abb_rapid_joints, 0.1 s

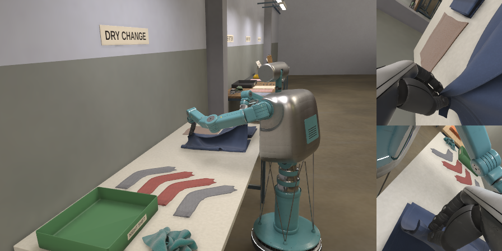R joints 81 30 -64 120 93 -76 -16, 365 -13 973, 0 0 -100, -19 98 0, 0, tips 13 32 124, 20 45 124, 8 48 125. L joints 78 23 -55 54 72 -58 -45, 711 179 888, 25 11 -96, -51 86 -3, 0, tips 18 -48 123, 21 -63 124, 4 -56 126. Torso joints 248. Base. Camera -788 1735 1539, 68 -69 -26, -72 -69 -5
T_ROB_R: MoveAbsJ [81.0,30.1,-64.1,119.6,93.1,-75.9,-15.6], vmax, fine, tool0;
T_ROB_R: g_MoveTo 0.0;
T_ROB_R: Set_thumb [13.1,32.0,123.6];
T_ROB_R: Set_index [20.5,45.0,123.7];
T_ROB_R: Set_middle [7.8,47.8,124.8];
T_ROB_L: MoveAbsJ [78.1,23.3,-54.9,54.4,71.7,-58.1,-44.5], vmax, fine, tool0;
T_ROB_L: g_MoveTo 0.0;
T_ROB_L: Set_thumb [17.6,-47.6,122.7];
T_ROB_L: Set_index [21.3,-63.1,123.7];
T_ROB_L: Set_middle [4.2,-56.4,125.6];
Set_torso [248.4];
Set_base [0.0,0.0,0.0];

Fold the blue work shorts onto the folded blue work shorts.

T_ROB_R: MoveAbsJ [78.3,34.4,-63.7,119.7,93.6,-75.5,-20.6], vmax, fine, tool0;
T_ROB_R: Set_thumb [18.0,59.3,112.8];
T_ROB_R: Set_index [18.3,29.0,115.4];
T_ROB_R: Set_middle [5.2,39.7,119.9];
T_ROB_L: MoveAbsJ [78.0,21.5,-55.1,51.8,71.5,-56.9,-45.6], vmax, fine, tool0;
T_ROB_L: Set_thumb [18.3,-70.2,110.7];
T_ROB_L: Set_index [20.7,-52.1,120.1];
T_ROB_L: Set_middle [4.8,-44.8,120.1];
